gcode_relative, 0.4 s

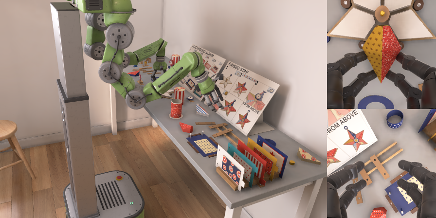R 498 -384 184, 52 -23 -82, -56 -82 -12, 55, tips 18 -35 146, 18 36 147, -18 36 147, -18 -36 147. L 497 285 54, -1 -2 -100, -95 32 0, 43, tips 18 29 146, 18 -30 146, -18 -14 146, -18 14 147. Base. Camera -287 -1394 763, 39 80 -44, 91 -42 4

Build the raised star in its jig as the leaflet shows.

T1 G91 G1 X0.0 Y0.0 Z0.0 A0.0 B0.0 C0.0 S55.9
T2 G91 G1 X1.1 Y0.0 Z-1.4 A0.0 B0.0 C0.0 S28.7
T2 M100 (middle) 0.0 -1.3 1.4
